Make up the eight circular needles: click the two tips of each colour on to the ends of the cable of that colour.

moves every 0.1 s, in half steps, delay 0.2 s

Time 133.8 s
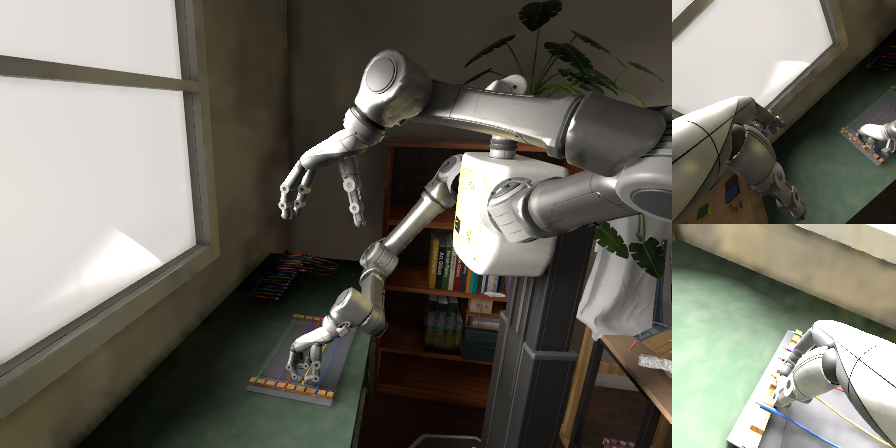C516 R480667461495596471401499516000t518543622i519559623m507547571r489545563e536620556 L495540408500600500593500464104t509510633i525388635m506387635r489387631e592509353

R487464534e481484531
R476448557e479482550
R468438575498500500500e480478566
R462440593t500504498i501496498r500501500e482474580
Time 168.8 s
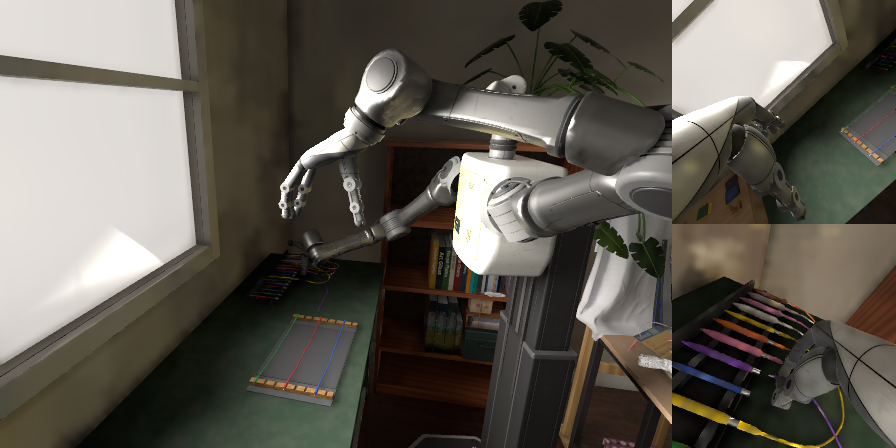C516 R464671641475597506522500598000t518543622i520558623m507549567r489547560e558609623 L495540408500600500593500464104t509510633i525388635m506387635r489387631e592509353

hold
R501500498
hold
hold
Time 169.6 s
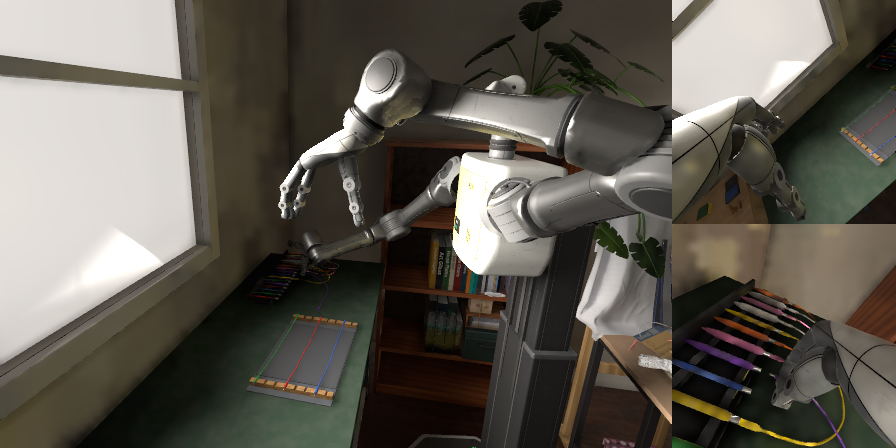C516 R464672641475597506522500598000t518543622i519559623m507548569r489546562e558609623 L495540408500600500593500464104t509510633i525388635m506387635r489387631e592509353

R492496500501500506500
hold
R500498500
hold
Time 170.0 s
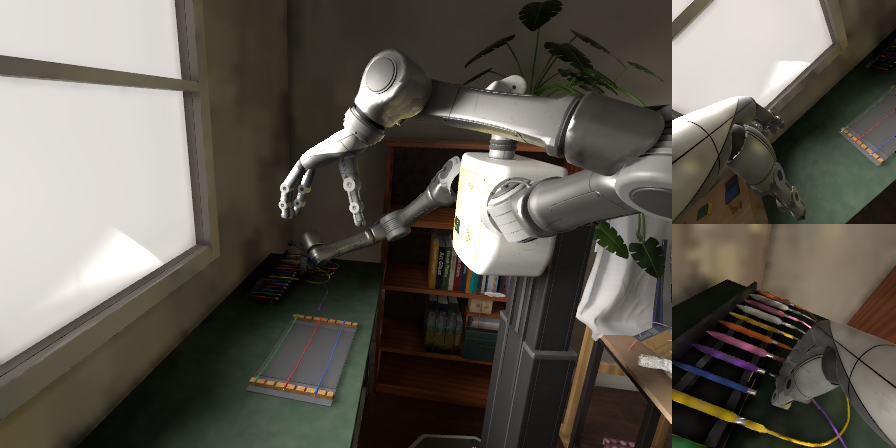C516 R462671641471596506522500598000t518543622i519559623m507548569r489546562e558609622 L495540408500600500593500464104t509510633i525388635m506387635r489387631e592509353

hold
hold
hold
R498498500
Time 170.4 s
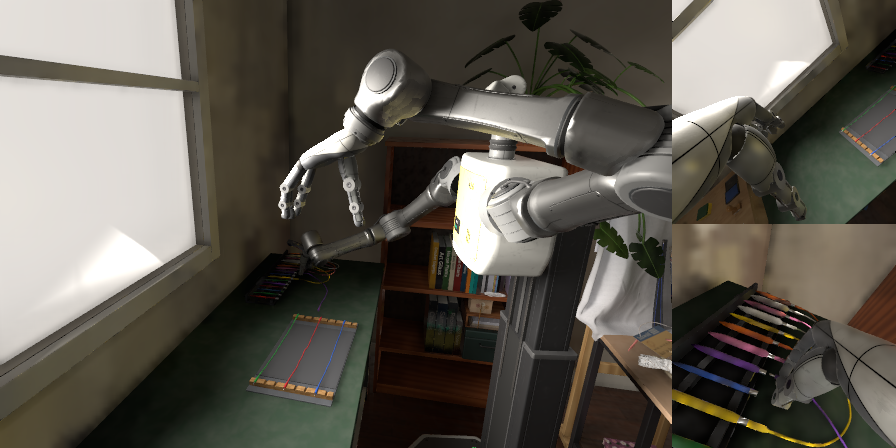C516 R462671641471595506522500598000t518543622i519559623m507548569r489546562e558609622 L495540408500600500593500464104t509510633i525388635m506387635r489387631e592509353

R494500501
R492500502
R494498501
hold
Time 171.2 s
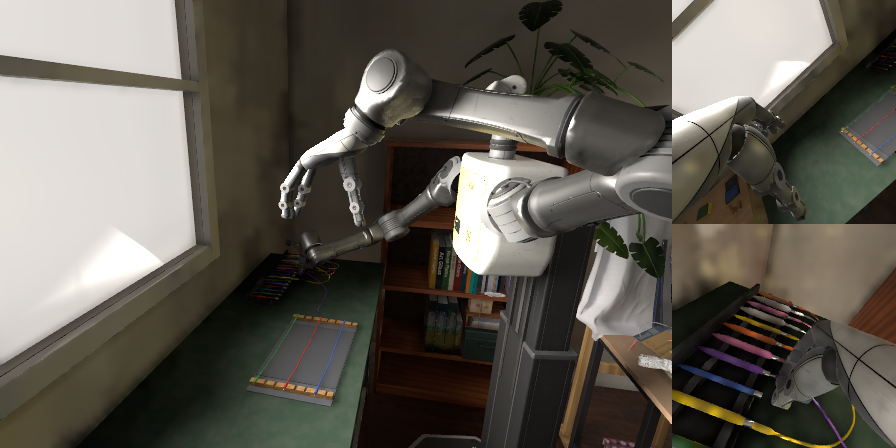C516 R460671641471595506522500598000t518543622i519559623m507548569r489546562e556609621 L495540408500600500593500464104t509510633i525388635m506387635r489387631e592509353

R498498500t502519491i504482489m500500501r500500501
R494498501t503529483i506473480r500500501
Rt504529483m500499500r499500500
Rt504530483i507472480m500500499r500500499
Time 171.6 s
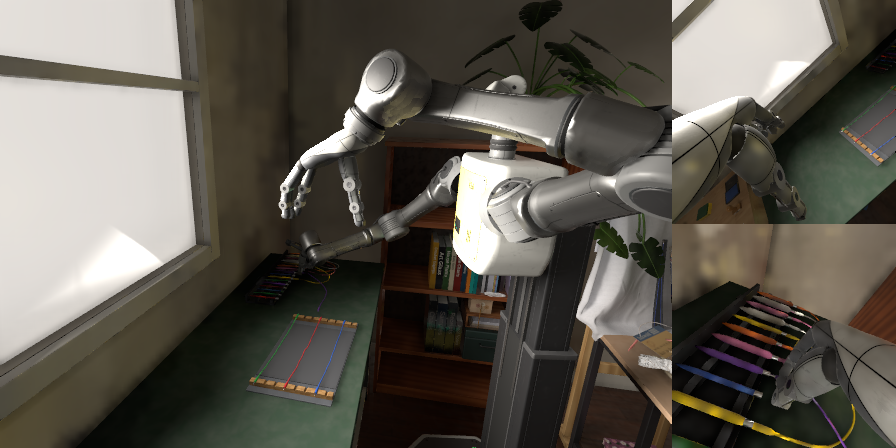C516 R460671641471596506522500598000t518543622i519559623m507549569r489546561e556609621 L495540408500600500593500464104t509510633i525388635m506387635r489387631e592510353

Rt504530482
Rt504530482i507472479m500501499r500501499
R496500501t503528484i506474481
R500500500t503523487i505478485
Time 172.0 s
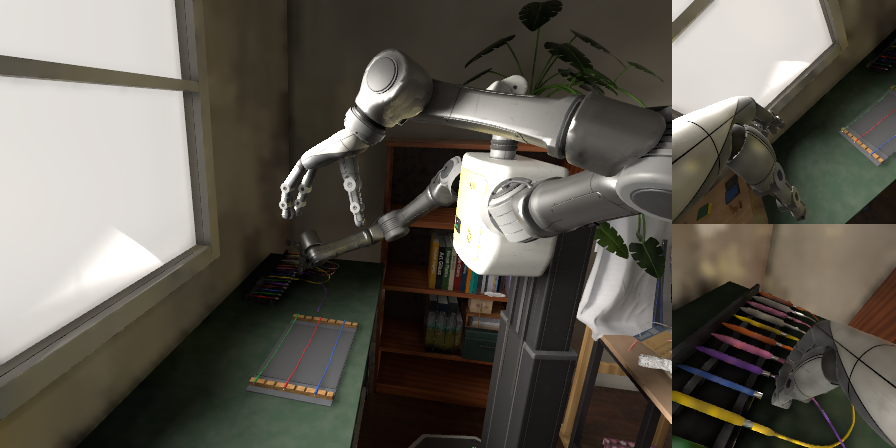C516 R460671641471596506522500598000t518543623i519558624m507548569r489546561e556609621 L495540408500600500593500464104t509510633i525388635m506387635r489387631e592510353

R504500499t502519490i504482488
R508500500t501517491i503484490
R510498500t501515493i503486492
R510496500t500509496i501491495m500500499r500500499
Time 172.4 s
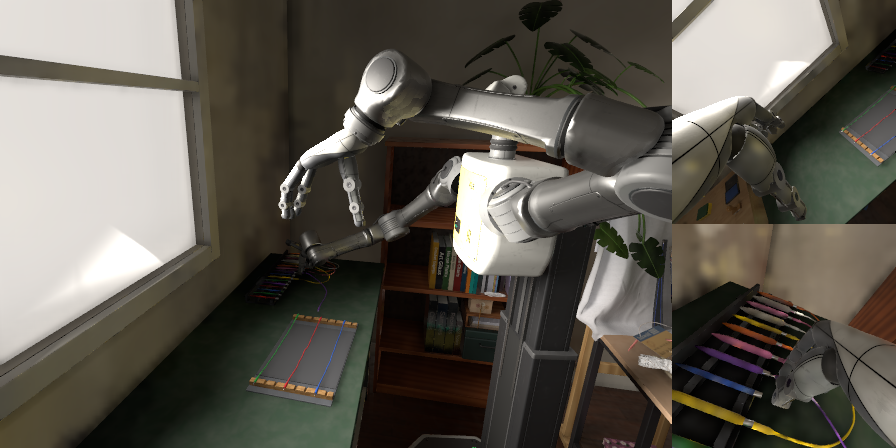C516 R460671641471595506522500598000t518543623i519558624m507549568r489547561e556609621 L495540408500600500593500464104t509510633i525388635m506387635r489387631e592510353

Rt500504498i500495497
R502498500t500504498
Rt500505498m500500501r500499501
Rt500505498i501496498
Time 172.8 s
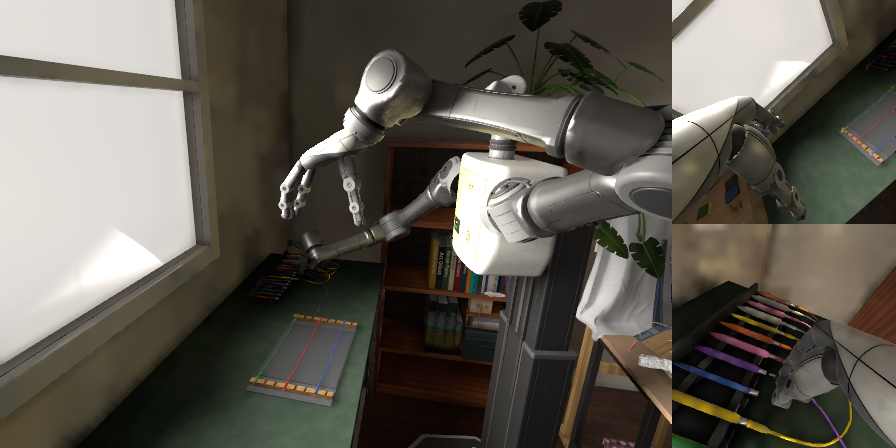C516 R462671641471595506522500598000t518543622i519558624m507549567r489547560e558609622 L495540408500600500593500464104t509510633i525388635m506387635r489387631e592509353

Rt500505498m500499502
Rt500505498r500500501
R499500502
R495500503
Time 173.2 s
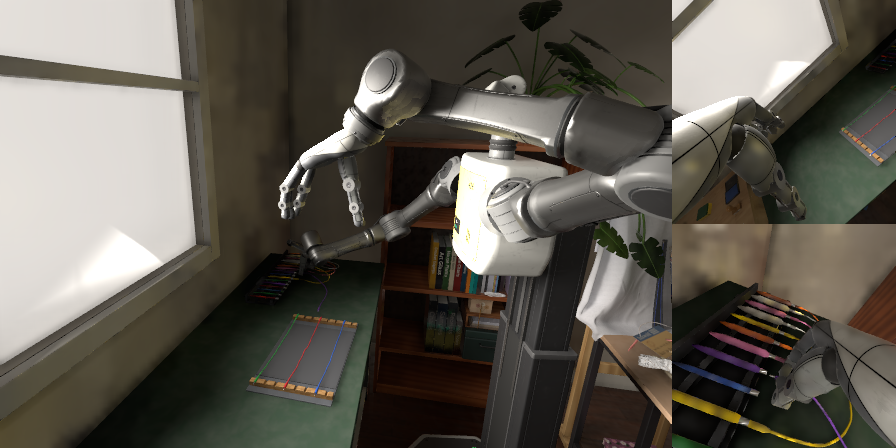C516 R461671641471595506522500598000t518543622i520558624m507548568r489546561e558609622 L495540408500600500593500464104t509510633i525388635m506387635r489387631e592509353

R494500501t500504498m500500501r500500501
R496498501t500504498
R499498502t500504498
Rt500505498i501495498
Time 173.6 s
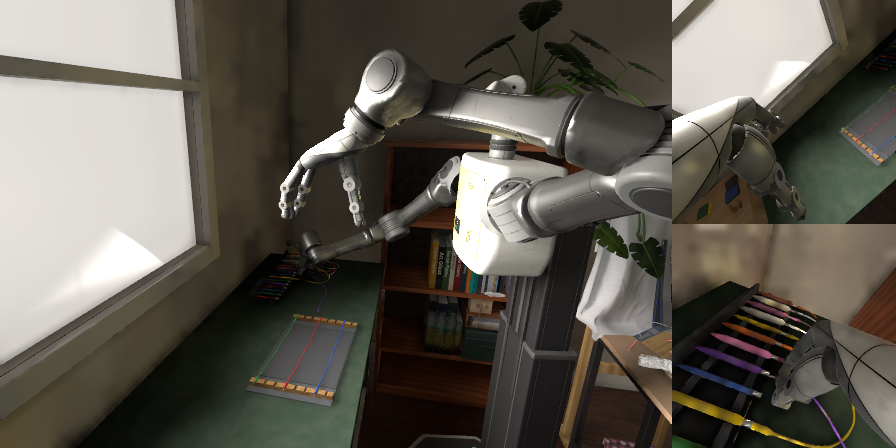C516 R460672641471596506522500598000t518543622i520558624m507548569r489546562e557609621 L495540408500600500593500464104t509510633i525388635m506387635r489387631e592509353

Rt500507498i501494497m500501499r500500499
Rt500507497i501493496
Rt501512495i502489494
R498500500t502521489i504480487m500500501r500500501
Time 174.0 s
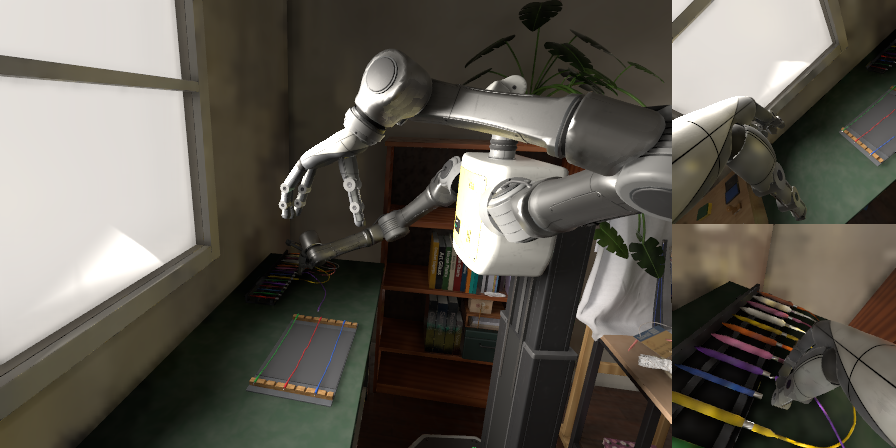C516 R460672641471596506522500598000t518543622i520558624m507548570r489546562e556609621 L495540408500600500593500464104t509510633i525388635m506387635r489387631e592510353

R496500501t503530483i506473479
Rt504530483i506472479m500500499r500500499
R496498501t503530483
Rt503530483
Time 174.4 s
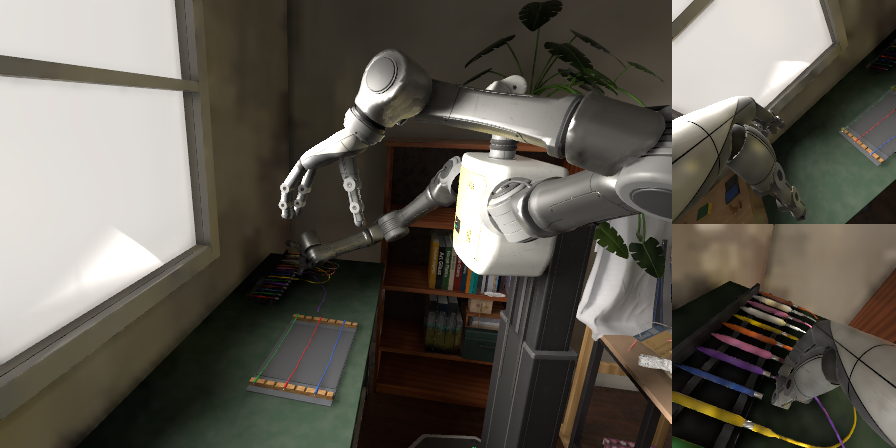C516 R460672641471596506522500598000t518543622i520558624m507549570r489546562e556609621 L495540408500600500593500464104t509510633i525388635m506387635r489387631e592510353

Rt504530482i507472478
Rt504530482
R492500502t504530482
R488498503t504530482
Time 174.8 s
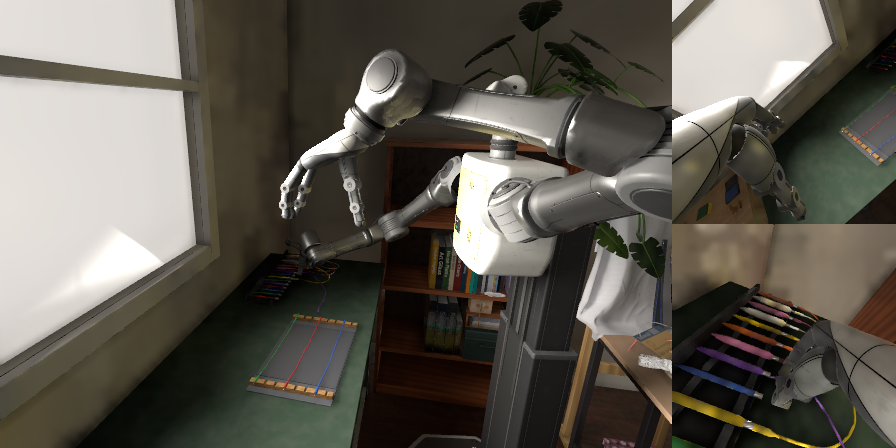C516 R460671641471596506522500598000t518543622i519558624m507549568r489546561e556609621 L495540408500600500593500464104t509510633i525388635m506387635r489387631e592510353

R484498502t504530483
R480498503t504530483
R476498503t504530483
R486502503t503527485i506475481m500500499r500501499
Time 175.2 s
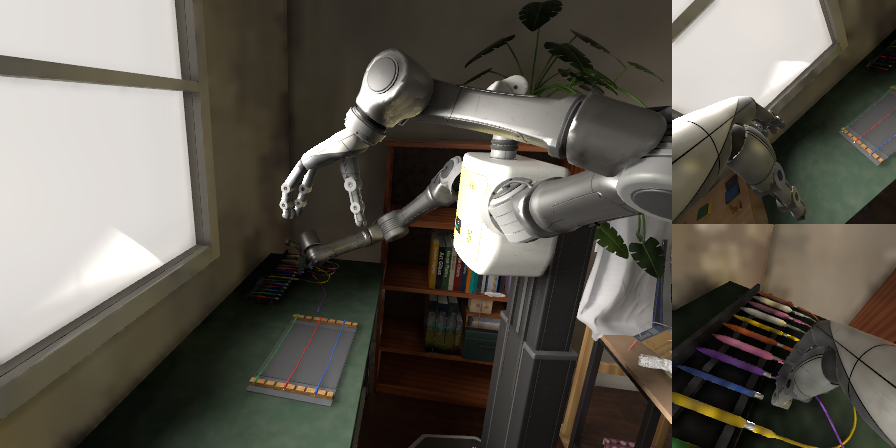C516 R460671641472596506522500598000t518543622i519558624m507549568r489546561e555609620 L496540408500600500593500464104t509510633i525388635m506387635r489387631e592510353

Rt503528484i506474480
Rt504530482i507473478
Rt504530483
Rt504530483
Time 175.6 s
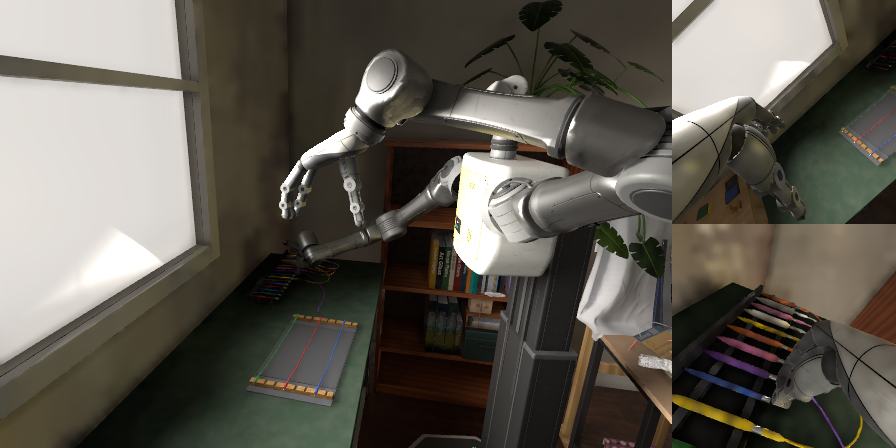C516 R457671642471596506522500598000t518544622i519558624m507549567r489547560e553609620 L496540408500600500593500464104t509510633i525388635m506387635r489387631e592510353

R492498500t504530483
R500498498t504530483
R505498497t503522489i505479486e503496505
R506500499t500507498i501493497
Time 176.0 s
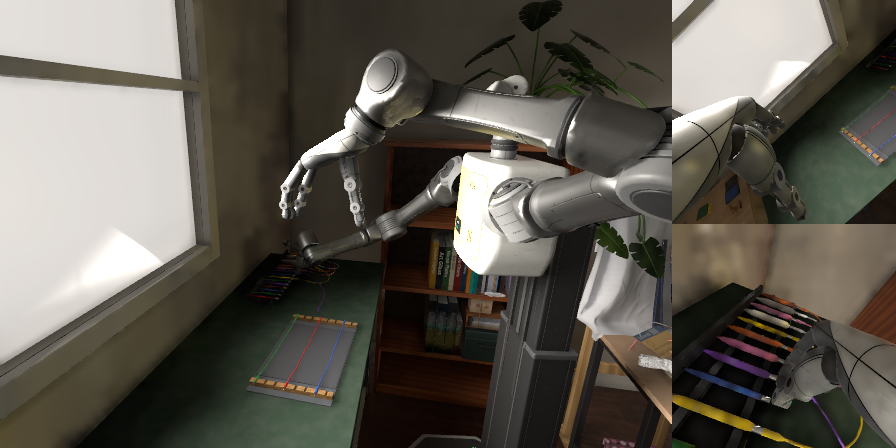C516 R457671642471596506522500598000t519544622i519558624m507549567r489547560e553609619 L495540408500600500593500464104t509510633i525388635m506387635r489387631e591510353

Rt500499500i500501500
hold
Rt500499499
Rt500499500i500501500
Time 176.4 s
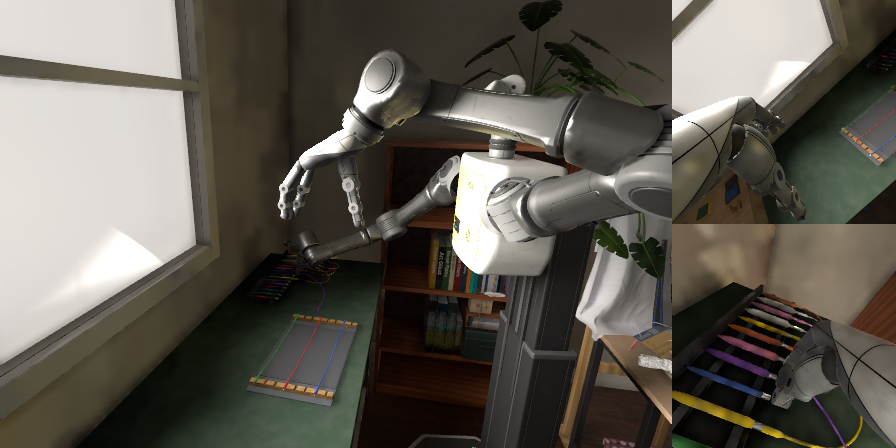C516 R458672641471595506522500598000t518543623i519558624m507549567r489547560e554608620 L495540408500600500593500464104t509510633i525388635m506387635r489387631e592509353

Rt499496500i499504500
Rt499494500i499506500m500499504r500498504
Rm500499506r501497507
Rm500499506r500498508
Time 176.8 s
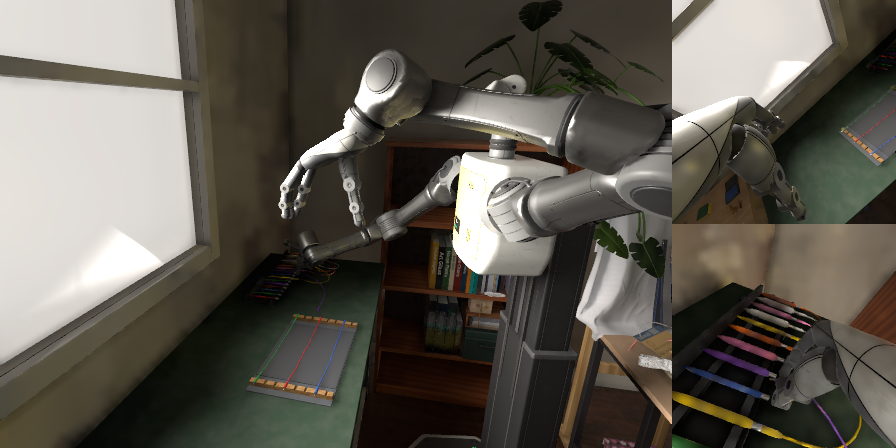C516 R458671641471595506522500598000t518541622i519560624m507549567r489547560e554608621 L495540408500600500593500464104t509510633i525388635m506387635r489387631e592509353

Rm499500507r500499506
Rm499500506r500499505
Rm500500505
R506500501500502498500
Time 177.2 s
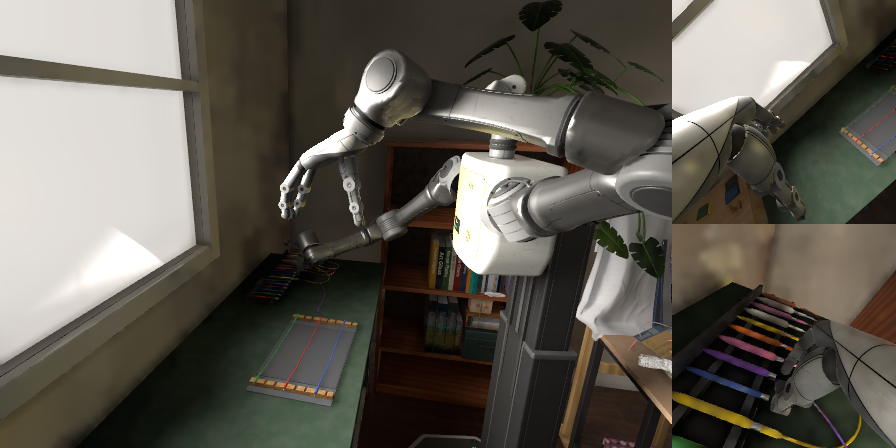C516 R458671641471595506522500598003t517536622i518565624m507547574r489544568e554608621 L495540408500600500593500464104t509510633i525388635m506387635r489387631e592509353

R509502502499502496500m500500502
R509502502499500496500
R507500503499500496500
hold
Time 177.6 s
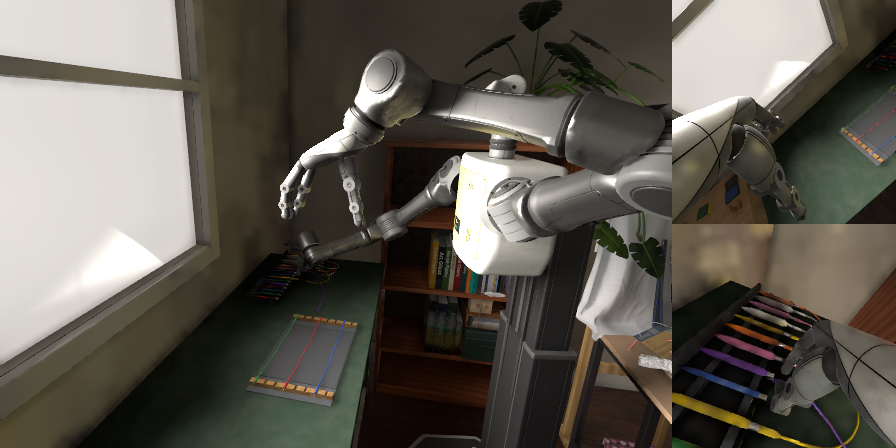C516 R459672642472596506523500597004t517536622i518565624m507547579r489543571e554608620 L495540408500600500593500464104t509510633i525388635m506387635r489387631e592509353

hold
hold
hold
R513492495500498502500
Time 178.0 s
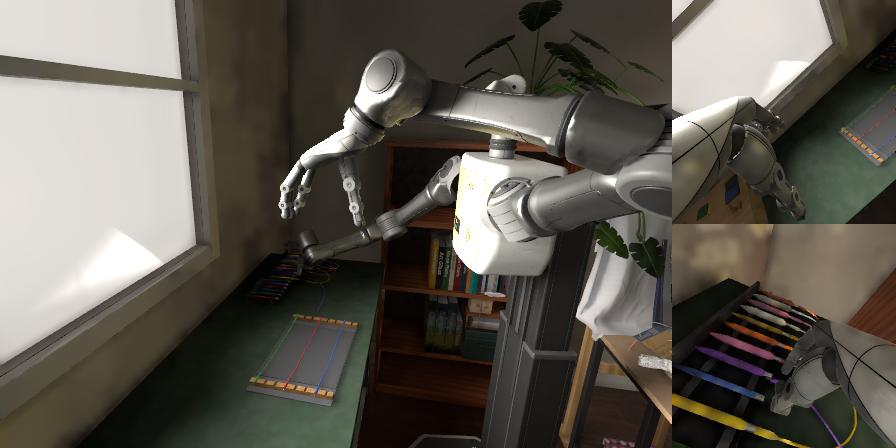C516 R460672642474596506523500597003t517536622i518565624m507547580r489543571e554608620 L495540408500600500593500464104t509510633i525388635m506387635r489387631e592509353

R526484490501494504500
R531482491501494506500
R529482491501496506500
R529484491501496504500
